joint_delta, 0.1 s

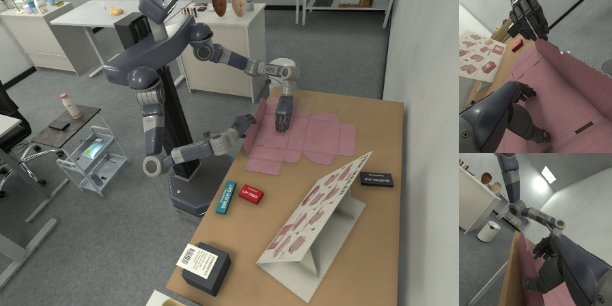R joints 58 44 -76 96 110 -67 -70, 423 -41 859, 7 60 -79, -1 80 61, 52, tips 15 13 124, 21 80 125, 4 80 125, -12 81 122, -27 83 109. L joints 35 58 -61 72 81 -83 -57, 533 119 796, 1 0 -100, -12 99 0, 87, tips 15 2 125, 21 -97 126, 4 -103 124, -12 -98 122, -27 -97 106. Torso joints 467. Base. Camera 906 -851 1694, -41 55 -72, 87 48 -13

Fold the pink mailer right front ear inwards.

R552457520421580428389500t500500500i500500500m500499500r500500500l500500500 L502488494486495506484485t501490501i500505501m500506501r500500500l500499499 B500500500
